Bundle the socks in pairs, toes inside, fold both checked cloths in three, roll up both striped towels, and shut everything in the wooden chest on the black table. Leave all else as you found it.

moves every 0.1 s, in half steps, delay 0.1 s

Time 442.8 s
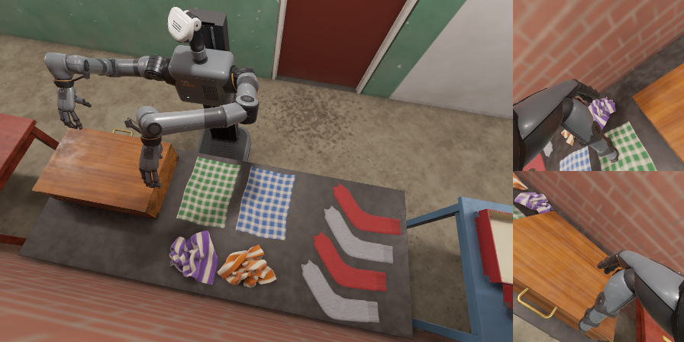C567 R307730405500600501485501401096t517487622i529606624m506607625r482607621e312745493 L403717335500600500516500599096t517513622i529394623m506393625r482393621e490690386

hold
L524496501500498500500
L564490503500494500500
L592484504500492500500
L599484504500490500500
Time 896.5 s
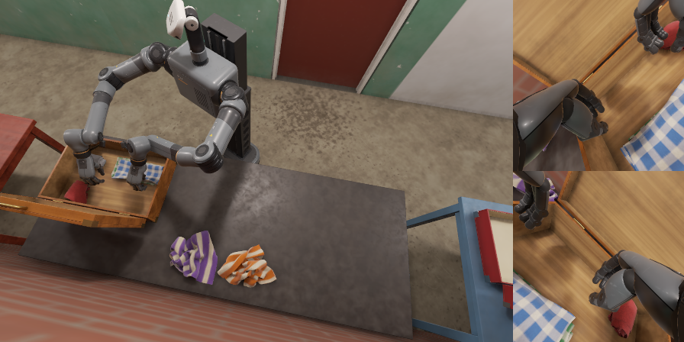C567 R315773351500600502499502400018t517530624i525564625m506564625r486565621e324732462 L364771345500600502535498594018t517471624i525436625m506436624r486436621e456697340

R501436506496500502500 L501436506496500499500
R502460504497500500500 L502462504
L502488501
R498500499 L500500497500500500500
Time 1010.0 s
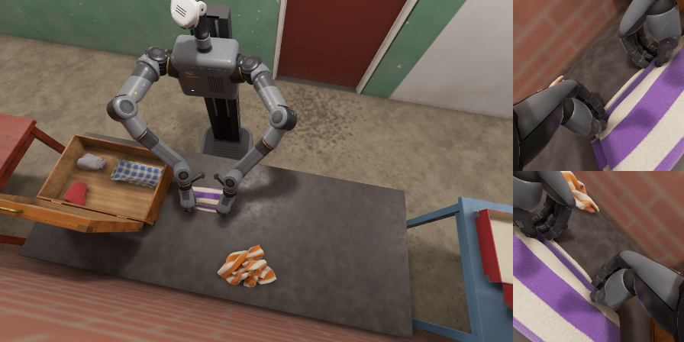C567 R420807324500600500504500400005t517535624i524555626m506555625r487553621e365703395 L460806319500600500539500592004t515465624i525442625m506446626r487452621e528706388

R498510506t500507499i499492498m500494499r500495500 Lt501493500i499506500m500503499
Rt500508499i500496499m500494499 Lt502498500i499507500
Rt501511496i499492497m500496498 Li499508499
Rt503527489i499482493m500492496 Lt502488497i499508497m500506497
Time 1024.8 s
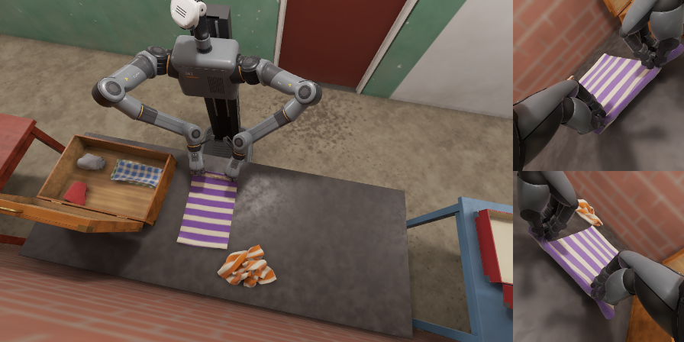C567 R432790365500600496504496400000t517539624i524552625m506553625r487548621e361686399 L471789359499600496539504592000t515461624i524446626m506448626r487452621e553693409

R502528532511500499500 L508528532511500499500
R502528532511500499500e505512494 L508528532511500499500
R504528531511500499500e505510494 L506526531512500497500
R504526531511500499500e504512495 L506526531511500496500
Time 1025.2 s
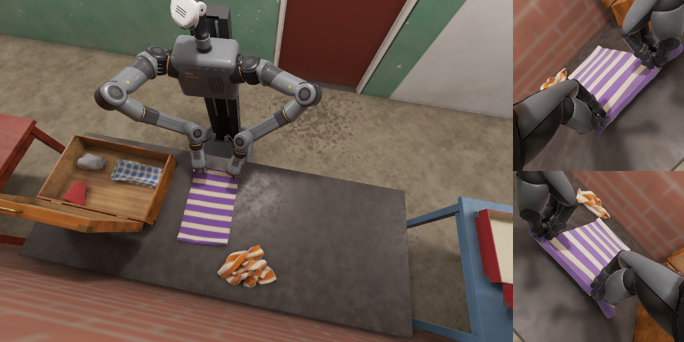C567 R433796372501600504504504400000t517539624i524552625m506553625r487548621e362689398 L472794366500600504539497592000t515461624i524446626m506448626r487452621e553694409

R502526532511500499500e504514495 L506526531510500497500
R501520524508500499500 L506520525508500499500
R498510512
hold
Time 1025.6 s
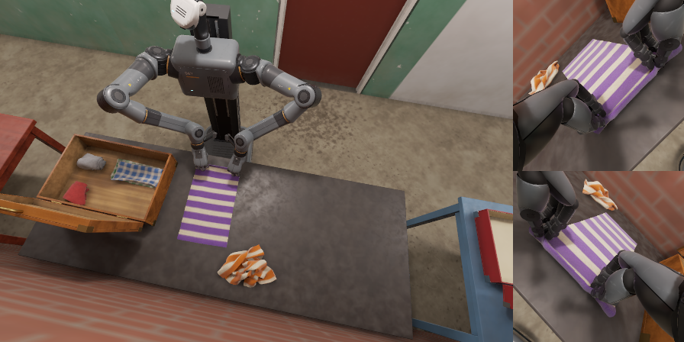C567 R434800378502599510504510401000t517539624i524552625m506553625r487548621e363691397 L473799372502599510538490592000t515461624i524446626m506448626r487452621e553696408

hold
hold
hold
R495498496514500498500 L502498494512500497500e495496496
R495496491528500497500 L502496488527500496500e484486488
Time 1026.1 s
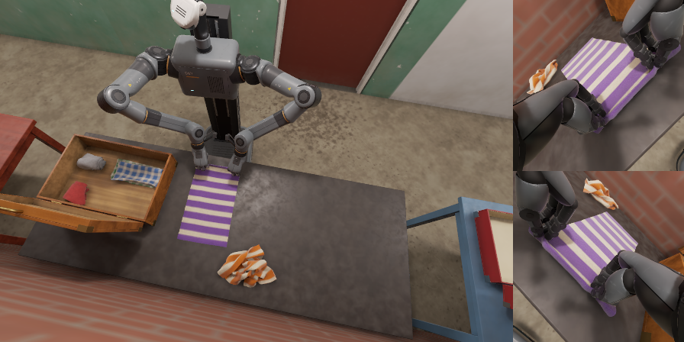C567 R433800378503599514504514401000t517539624i524552625m506553625r487548621e362690398 L473799371502599514538487591000t515461624i524446626m506448626r487452621e552695408

R494496482534500496500 L499496482533500493500e471472475
R493502479534498496500 L497500478533500493500e462472467
R493504474534498496500 L497502472532500495500e455478464
R494506469534500496500 L496504469532500495500e451484461
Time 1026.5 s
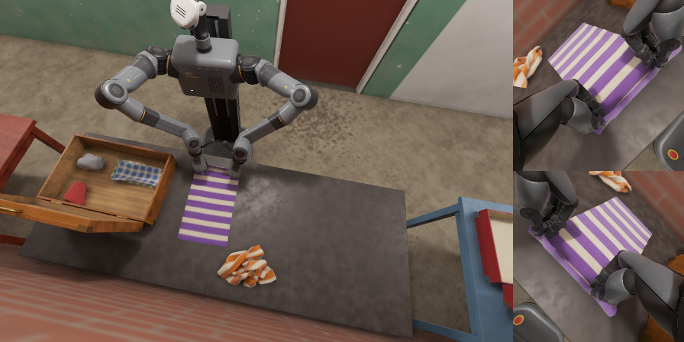C567 R433800374506593537505537407000t517540624i524552625m506552625r487548621e365684398 L472799368505593537537464585000t515461624i524446626m506448626r487452621e545691402

R492508468534500496500 L498506468533500493500e444486458
R492512468534500496500 L496508469533502493500
R495514471532500495500 L497510472532502492500
R495514478532498495500 L496512476531500494500
